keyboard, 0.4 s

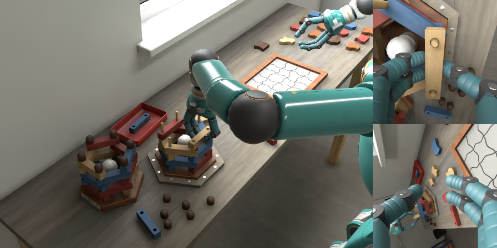R 385 727 1297, -86 51 -8, 51 86 4, 28, tips 0 -23 146, 12 22 147, -12 22 147. L 37 791 880, -1 100 1, 77 2 -64, 14, tips 0 15 145, 12 -17 146, -12 -16 146. Base. Camera 924, 0 65 76, 100 0 0

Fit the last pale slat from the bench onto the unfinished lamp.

L> d1 f4 z4 thumb 0 21 8 index 0 -17 6 middle 0 -18 7
